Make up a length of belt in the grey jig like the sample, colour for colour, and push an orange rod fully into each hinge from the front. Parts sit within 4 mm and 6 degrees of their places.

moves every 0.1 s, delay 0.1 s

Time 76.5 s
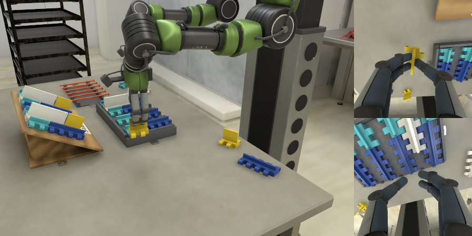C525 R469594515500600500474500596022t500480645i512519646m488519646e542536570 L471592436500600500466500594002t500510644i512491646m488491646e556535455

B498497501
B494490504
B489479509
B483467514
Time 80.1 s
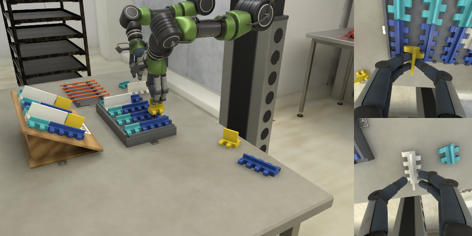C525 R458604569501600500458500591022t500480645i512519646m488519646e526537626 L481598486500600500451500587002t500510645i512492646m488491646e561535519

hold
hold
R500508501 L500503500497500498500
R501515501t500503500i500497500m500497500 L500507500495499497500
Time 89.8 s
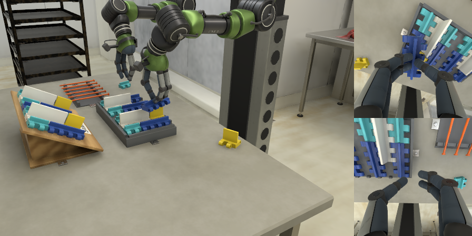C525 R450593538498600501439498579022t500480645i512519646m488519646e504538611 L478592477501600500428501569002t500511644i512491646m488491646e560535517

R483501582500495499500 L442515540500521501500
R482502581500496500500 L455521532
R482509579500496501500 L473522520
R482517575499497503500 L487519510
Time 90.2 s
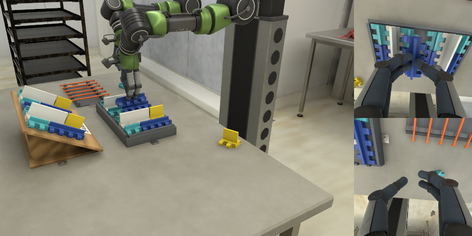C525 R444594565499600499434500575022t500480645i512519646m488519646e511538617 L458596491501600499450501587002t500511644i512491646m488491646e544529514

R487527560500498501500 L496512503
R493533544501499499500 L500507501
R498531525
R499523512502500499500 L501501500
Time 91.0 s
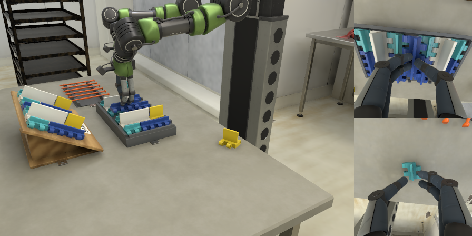C525 R439607589500600500432500573022t500480645i512519646m488519646e512538618 L454602494500600500451500587002t500511644i512491646m488491646e540527514

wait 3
R501500500 L501499499
R501500499 L502499499
hold
hold
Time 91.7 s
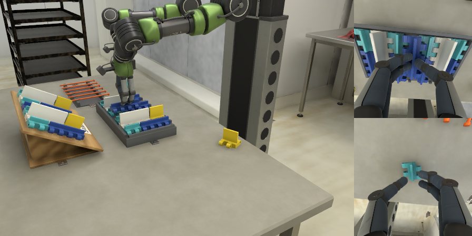C525 R439608589500600500432500573022t500480645i512519646m488519646e512538618 L454602493500600500450500587002t500511644i512491646m488491646e540527513

hold
R502509500 L502503499500500499500
R502518500t500503500i500497500m500497500 L502507499
R502524500t500504500i500496500m500496500 L501510499
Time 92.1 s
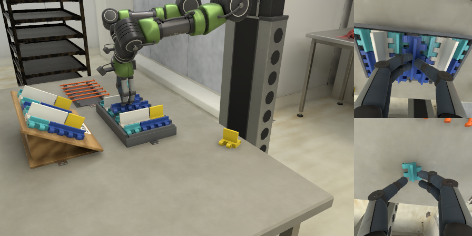C525 R439609589500600500432500573021t500480645i512519646m488519646e512538618 L455602493500600500450500587002t500511644i512491646m488491646e540527513

R501524500501500500500t500504500 L501510500
R502517500t500504500i500496500m500496500 L501510500
Rt500504500i500496500m500496500 L501510500
Rt500504500i500496500m500496500 L502509500
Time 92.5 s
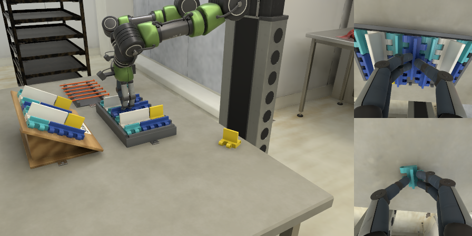C525 R440616589500600501432500573010t500486645i512514646m488513646e510538617 L455606493501600500451501587002t500511644i512491646m488491646e539526513

Rt500504500i500496500m500496500 L501507500
Ri500501500m500496500 L501505500
Rt500504500m500496500 L500504500
Rt500499500m500498500
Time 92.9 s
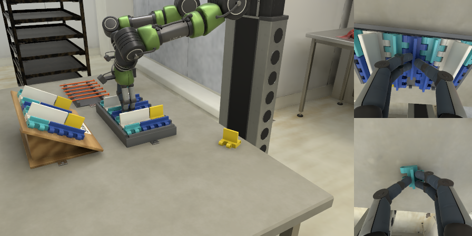C525 R440616588500600501432499573006t500489645i512513646m488510646e510538617 L455608493501600500450501587002t500511644i512491646m488491646e538526512

Rt500501499i500497499m500498499
Rt500505498i500494499m500496498
Rt500507497i500493498m500494498
hold
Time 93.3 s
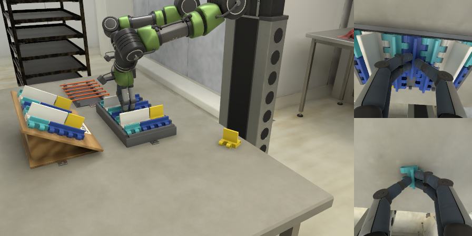C525 R440616589500600501432499573003t500489645i512510646m488510646e510538617 L455609493501600500450501587002t500511644i512491646m488491646e538525512

hold
L501499501t500498499i500503499m500503499
Lt500500501i500501500m500501500
Lt500501500i500498500m500498500
Lt500502500i500497500m500497500
hold
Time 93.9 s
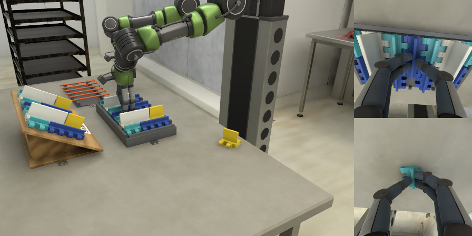C525 R440616589500600501432499573002t500490644i512510646m488509646e510538617 L455609493501600500450501587005t500512644i512490646m488490646e538525512

L501499500
Lt500501500
Lt500501500
L501498500t500502500i500497500m500497500
L501497500t500502501
R501494500 L501494500t500504501i500495501m500496501
R501483500 L501490501m500497501
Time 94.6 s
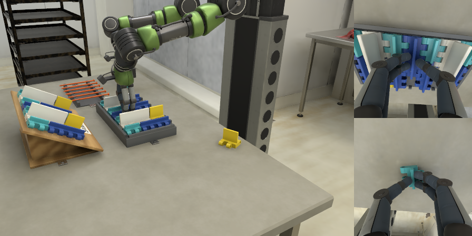C525 R440616589500600501432499573002t500490644i512510646m488509646e510538617 L455608493501600500450501587011t500515644i512487646m488487646e538526512

R503467494 L503482500t500505501i500495501m500495501
R508452484 L506473499m500496500
R514449468499501500500 L518468493499494500500t500503500
R520455452499502500500 L536467486500484500500
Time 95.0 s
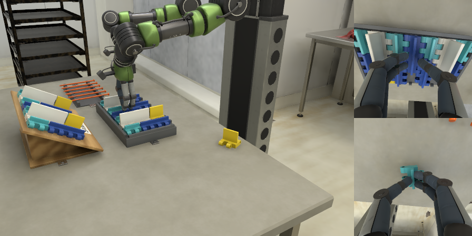C525 R440608587500600501432499573002t500490644i512510646m488509646e512539618 L455604493501600500450501587020t500519646i512482647m488482647e540527513

R525469439500504499500 L551473480500473500500
R528483432500505499500 L560482477500464500500
R529492428499505500500 L560491476500459500500
R529497426499505500500 L558496477500456500500
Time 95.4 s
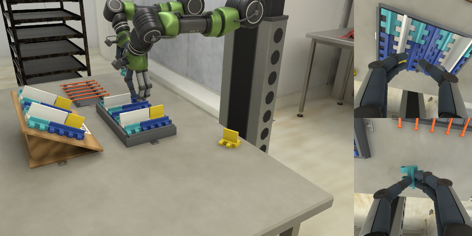C525 R447596569500600501435499576002t500490644i512510646m488509646e514538619 L468594487501600499431501572023t500521645i512481647m488481646e555534517

R529499426499506500500 L555498478500455500500
R528500426499506500500 L554499479500455500500
R528500426498506500500 L552500480500456500500
R529500426498506500500 L552500480499456500500
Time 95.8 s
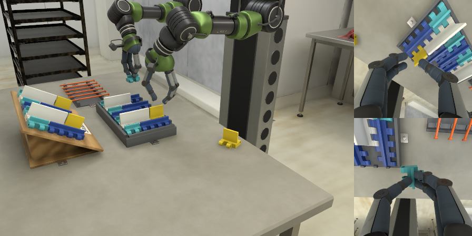C525 R456595545500600502440499580002t500490644i512510646m488509646e509538616 L487594479501600500405500530023t500521645i512481647m488481646e572538526

R529501426499505500500 L552500480499456500500
R529502426499505500500 L553499480499456500500
R526505431 L555500479499456500500
R523510441 L557500478499456500500
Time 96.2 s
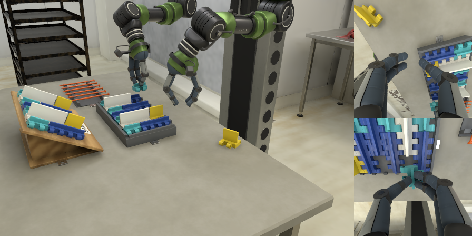C525 R465596521500600501444499583002t500490644i512510646m488509646e504538606 L504594472500600501402500480023t500521645i512481647m488481646e584538535

R517513456499501500500 L561502476499457500500
R510514474499501500500 L566506474500460500500
R504511488 L563514476500468499500
R501508497 L553524481
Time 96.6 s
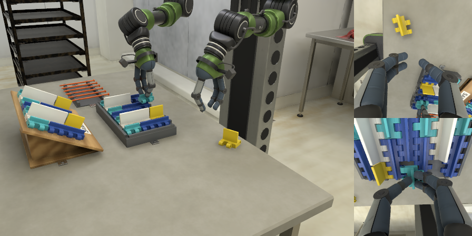C525 R471599504500600501446499584002t500490644i512510646m488509646e500535595 L523594464499600501423500436023t500521645i512481647m488481646e590537544

L536527488499491499500
R500502500 L520524494
L509517498
L503510500
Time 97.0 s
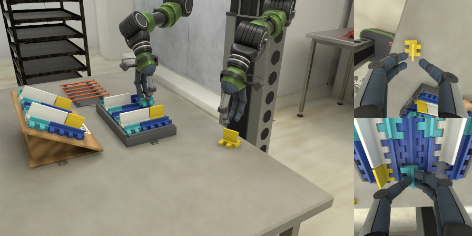C525 R472602503500600500446500584002t500490644i512510646m488509646e500535594 L538603458500600500435500424023t500521645i512481647m488481646e589537548

Rt500506498m500494497
hold
L500500501
hold
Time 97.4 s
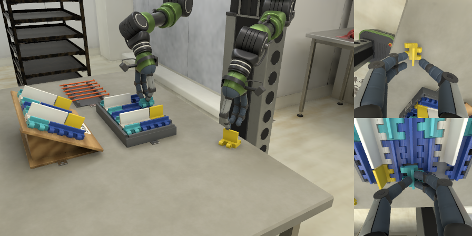C525 R472602503500600500446500584002t500490644i512510646m488509646e500535594 L538605458500600500435500424023t500521645i512481647m488481646e589537548

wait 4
R500499502 L500499502
hold
hold
hold
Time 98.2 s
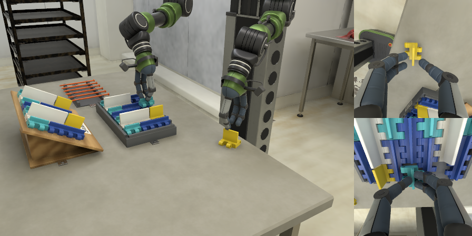C525 R471602503500600500446500584002t500490644i512510646m488509646e500535595 L538605458500600500435500424023t500521645i512481647m488481646e589537548

hold
R501503501 L501507500500497500500t500499500
R501507501500501500500 L502515500500494500500t500496500i500505500m500504500
R501510501 L502521500500494499500t500495500i500506500m500505500
R501510501 L502520501t500495500i500506500
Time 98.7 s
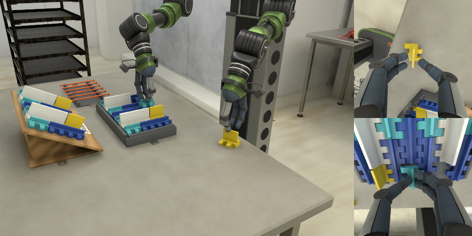C525 R472603503500600500447500585002t500490644i512510646m488509646e500535595 L538608458500600500438500421019t500519645i512483647m488482647e589537547

R500508500 L501514501500498500500t500495500i500506500m500505500
R500507500 Lt500495500i500506500m500505500
R500507501 Lt500495500i500506500m500505500
R500507501 Lt500495500i500506499m500505500
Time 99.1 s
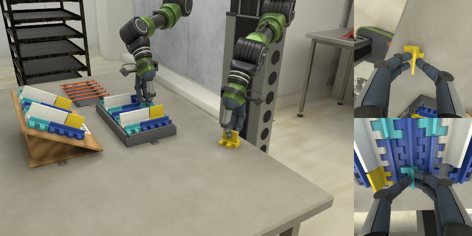C525 R472607503500600500447500585002t500490644i512510646m488509646e499535594 L538612458500600500440501420005t500512645i512490647m488489647e589537546

R500507501 Lt500500501i500502499m500505500
R500506501 Lt500499500i500502499m500501500
Lt500495498i500504499m500502499
Lt500491496i500507498m500504498
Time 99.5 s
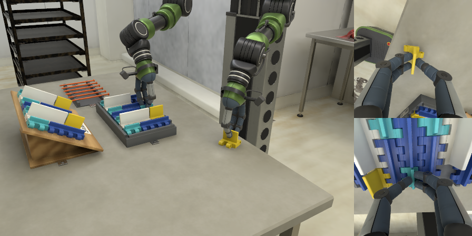C525 R471609503500600500447500585002t500490644i512510646m488509646e499535593 L538612458500600500440500420004t500512646i512491647m488491647e589537546

Lt500490495i500508497m500506497
hold
Lt500491496i500508496m500507497
hold
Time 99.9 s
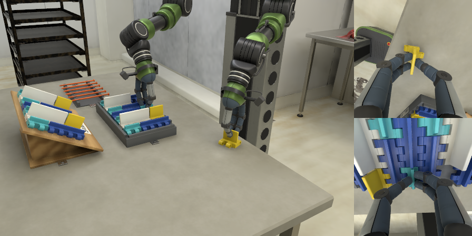C525 R471609503500600500447500585002t500490644i512510646m488509646e499535593 L538612458500600500440501420001t500510645i512492647m488491646e589537546

Rt500503499i500498499m500497499 Li500508497
Rt500499500i500499500m500499500
R500499501t500498500i500502500m500502500
Rt500497500i500503500m500503500
Ri500503500m500503500
hold
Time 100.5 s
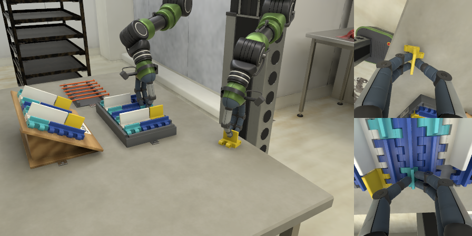C525 R471609503500600500447500585006t500488644i512512646m488511646e499535593 L538612458500600500440501420001t500510645i512492647m488491646e589537546

Rt500499500i500501500
hold
R501499501t500499500m500501500 L500493502
R501497501t500498500i500501500m500502500 L499481503
R501494501t500496501i500503501m500504501 L495467511499503500500
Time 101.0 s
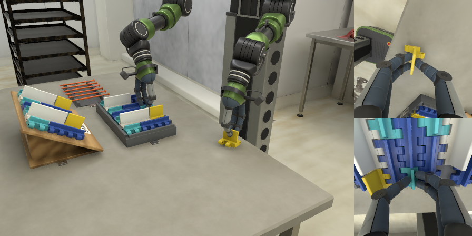C525 R471609503500600500447500585009t500486644i512513646m488512646e499535593 L538611458500600500440501420001t500510645i512492647m488491646e589537546

R501490501 L487456524500509500500
R501483503t500495501i500505501m500505501 L478457540500519500500
R502474507m500504500 L469467553500529500500
R505469520 L464480561500537500500
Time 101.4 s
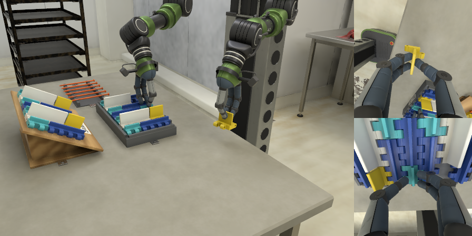C525 R472605503500600500447500585018t500482645i512517647m488517647e500535594 L533599466501600500431500428001t500510645i512492647m488491646e593536550

R511469540500501500500 L462491563500541500500
R517476559500502500500 L460496560501543501500
R520485572500503500500 L458499556501544501500
R522492579500503500500 L455499550501544501500
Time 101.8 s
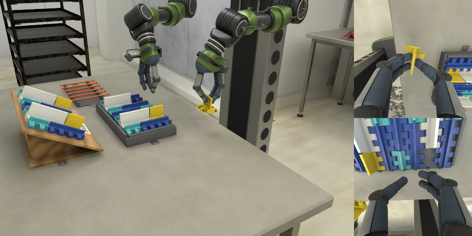C525 R475596516500600500448500585022t500480646i512519647m488519647e505537605 L521595486501600499406501466001t500510645i512492647m488491646e601535551

R523497581500503500500 L452500545501544501500
R522499580 L449500541501544500500
R521500576501502500500 L446500537501544500500
R519500566501502500500 L442500534501544501500
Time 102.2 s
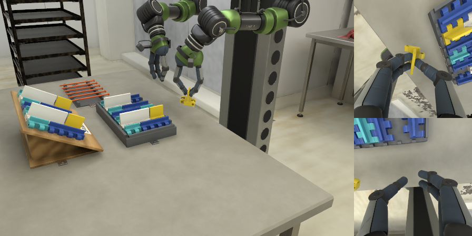C525 R482595542500600499451501587022t500480646i512519647m488519647e517538628 L506595501501600499401501515001t500510645i512492647m488491646e599536543

R515500552 L438500531501544501500
R511499534 L433500530501544501500
R506499518 L428500529501543500500
L430500527501538500500
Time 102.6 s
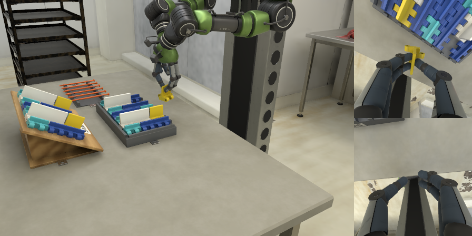C525 R487595558500600500452500588022t500480646i512519647m488519647e529533642 L485595511500600499420501560001t500510645i512492647m488491646e583538533

L436501524501530500500
L451502518501521501500
R501500501 L469503512
L485504507501505501500
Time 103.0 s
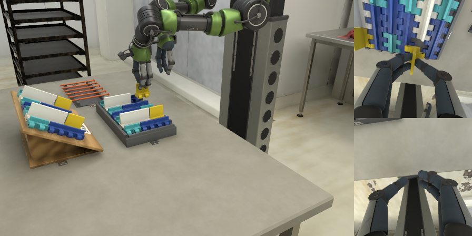C525 R487595559500600500452500588022t500480646i512519647m488519647e530533644 L465596519501600499444501583001t500510645i512492647m488491646e560536526

L495504504
Lt500492497i500509496
hold
hold
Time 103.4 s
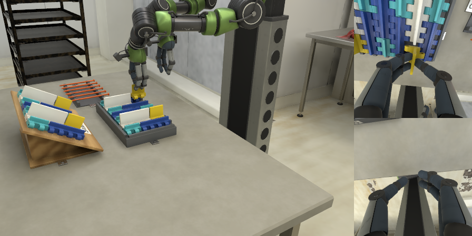C525 R487595559500600500452500588022t500480646i512519647m488519647e530533644 L463598520500600500447500585001t500510645i512492647m488491646e555535526

hold
L501500500
hold
hold
hold
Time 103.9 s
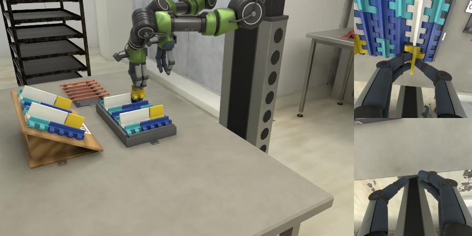C525 R487595559500600500452500588022t500480646i512519647m488519647e530533644 L462598520500600500446500584001t500510645i512492647m488491646e555535526

hold
R501500500 L501500499
hold
hold
L502499500
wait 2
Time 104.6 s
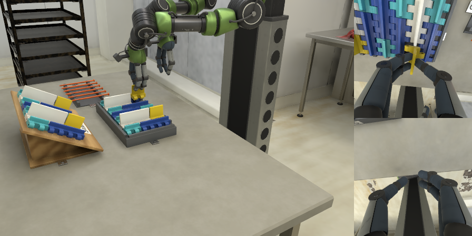C525 R487595559500600500452500588022t500480646i512519647m488519647e530533644 L463598520500600500446500584001t500510645i512492647m488491646e556535526

hold
L499501500496500498500
L498502500493499497500
L498504500494499497500
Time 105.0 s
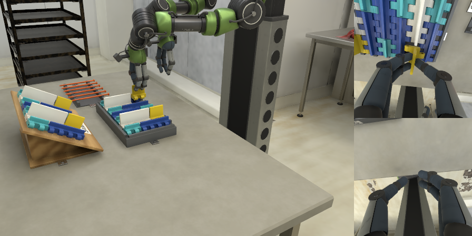C525 R487595559500600500452500588022t500480646i512519647m488519647e530533644 L463598519501600498446502584001t500510645i512492647m488491646e555535526

L499506500
L500508500
L501508500
L501508500
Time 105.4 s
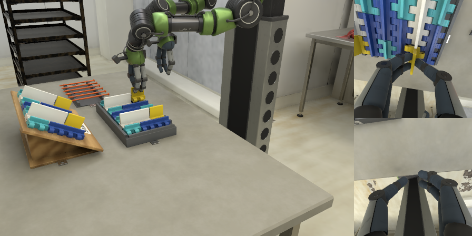C525 R487595559500600500452500588022t500480646i512519647m488519647e530533644 L462600519503600494446507584001t500510645i512492647m488491646e554534526

L501507500
L500507500
L501507500
L501507500
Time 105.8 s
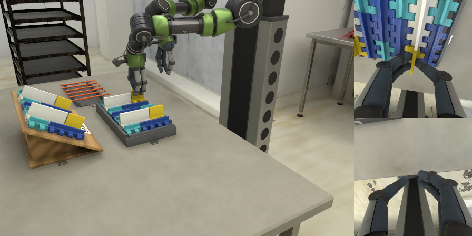C525 R487595559500600500452500588022t500480646i512519647m488519647e530533644 L462604519503600494446507584001t500510645i512492647m488491646e553534526

L501505500
L501503500
hold
hold
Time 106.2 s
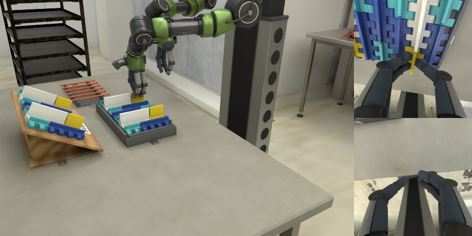C525 R487595559500600500452500588022t500480646i512519647m488519647e530533644 L462605519503600494446507584001t500510645i512492647m488491646e553534526

hold
R490500497t500502499i500498499m500498499 Lt500496499i500504499m500504499
R477500495t500506498i500495498m500496498 L501499501t500501500i500501500m500501500
R458499490t500502500i500498500m500499500 L501497500t500501500i500498500m500498500
R444499487t500503499i500497499m500498499 L501495500i500500499m500500499
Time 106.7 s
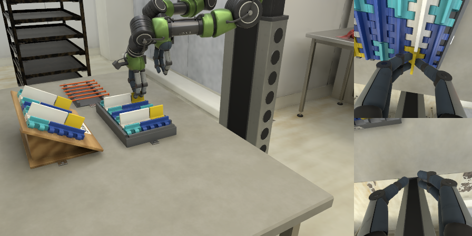C525 R483595558500600500452500588016t500483644i512516646m488517646e530534641 L462605519503600494446507584003t500511646i512492647m488490647e553534526

R433499485500499500500t500505498i500496499m500495499 L500490500t500501500i500499500m500499500
R428499485t500499500i500501500m500501500 L500484500t500500499
R426499485t500501500i500499500m500499500 L501473500t500509500i500490500m500491500
R426499485t500496502i500503501m500503501 L502463500
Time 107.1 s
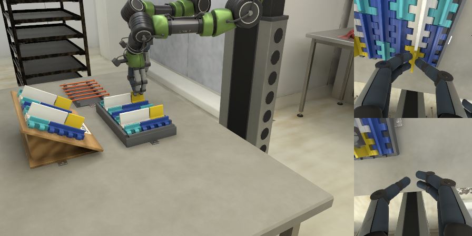C525 R461595553500600500451500587013t500485644i512515646m488515645e521538626 L462602519503600494446507584006t500513645i512490647m488489647e553534526

R426499484t500501500i500499500m500500501 L505447497t500506500m500493500
R426501484t500504499i500497500m500497500 L508435492t500502500
R427507485t500507498i500495499m500495499 L517429482500495500500
R432515486500499501500t500497501i500502501m500500501 L525431471501490500500
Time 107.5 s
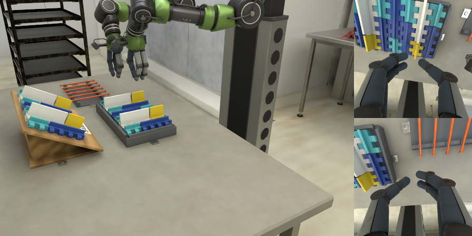C525 R436596548501600500451500587010t500487644i512514646m488515646e503538612 L463584517503600494446506584022t500520645i512481647m488481647e555535526

R446525489t500495502i500503501m500502501 L537446457501483500500
R463531492 L546462447502478500500
R480529496 L553480439502475501500
R492522498 L556490436502473502500
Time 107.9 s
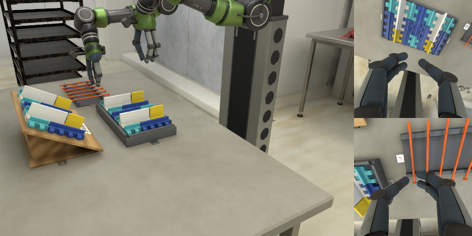C525 R418605544501600500450500587015t500483646i512515646m488515647e483533602 L476567501503600497428504570022t500520645i512481647m488481647e563536524

R498513499 L557497435502473502500
R501507500 L556499435502474502500
L554500436501478501500
L551501440500483501500
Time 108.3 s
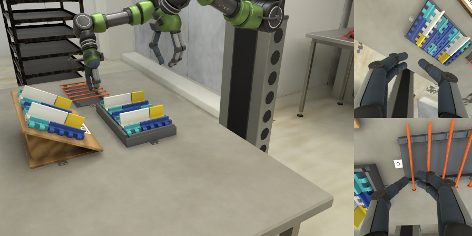C525 R417609544500600500451500587015t500483646i512515647m488515647e482532601 L492566482500600500413500549022t500520645i512481647m488481647e571538524

L542501450500489500500
L532501463
R501500501 L519500478
hold
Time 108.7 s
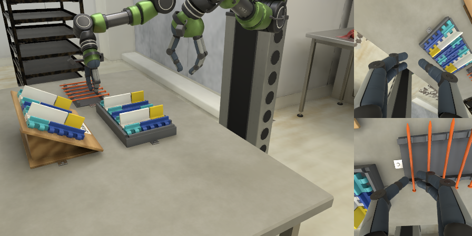C525 R417609544500600500451500587015t500483646i512515647m488515647e482532601 L505566466500600501407499537022t500520645i512481647m488481647e573538523

hold
hold
hold
hold
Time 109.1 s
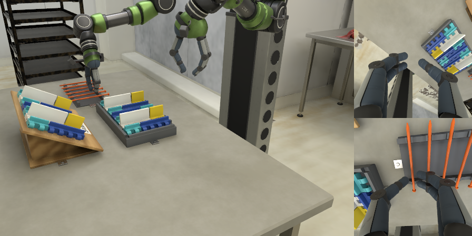C525 R417609544500600500451500587015t500483646i512515647m488515647e482532601 L506566465500600501407500537022t500520645i512481647m488481647e573538522

R501506501
R501513501
R501518501
R500518501501501500500
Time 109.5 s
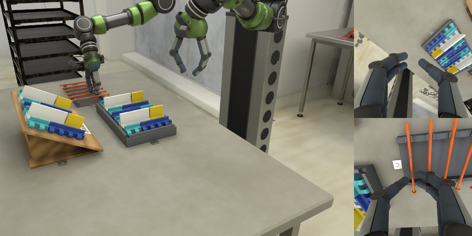C525 R417612544500600500450500587015t500483646i512515647m488515647e481532601 L506566465500600500407500537022t500520645i512481647m488481647e573538522

R501513501
R501508501
R501503501500500500500
hold
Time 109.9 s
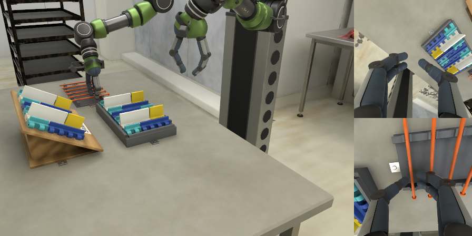C525 R417616544500600501451499587015t500483646i512515647m488515647e480531600 L506566465500600500407500537022t500520645i512481647m488481647e573538522

hold
Rt500504500i500496500m500496500
Rt500505500i500495500m500495500
Rt500505500i500495500m500495500
R501499500t500505500i500495500m500495500
